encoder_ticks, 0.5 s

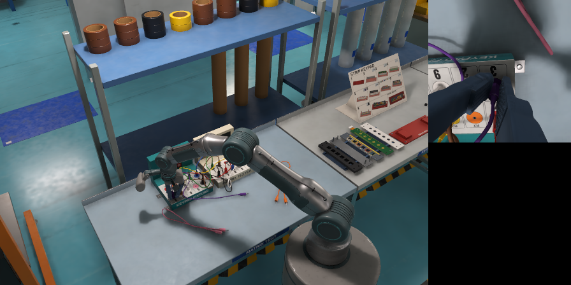R joints -28 55 69 -5 53 54, 662 318 55, 8 -3 -100, 39 92 0, 11. Torso joints 204. Base. Camera -483 817 1347, 65 -42 -63, -57 -82 -3
1729,2673,2830,1994,2648,2660,11,204,0,0,2048

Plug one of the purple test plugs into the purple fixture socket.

1729,2671,2826,1993,2656,2660,26,204,0,0,2048
